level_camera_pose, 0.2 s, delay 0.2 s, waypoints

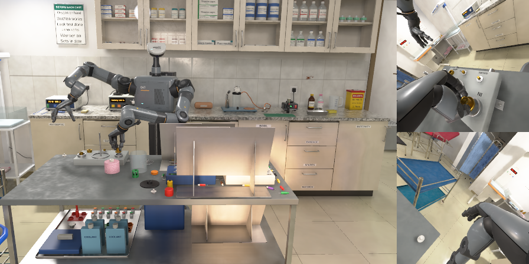R -838 433 2035, 1 100 1, -98 1 -20, 96, tips 17 -13 122, 29 106 123, 6 107 125, -18 107 121. L -462 559 1864, 0 100 1, 84 1 -54, 14, tips 17 -31 123, 25 -64 124, 6 -60 124, -14 -43 56. Base. Camera 656, 0 24 97, 100 -2 0
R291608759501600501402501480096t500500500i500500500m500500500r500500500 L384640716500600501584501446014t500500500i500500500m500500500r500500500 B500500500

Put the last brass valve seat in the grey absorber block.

R291608759500600501402501479096 L385642716500600501584501446000t501488497i499507498m500505498
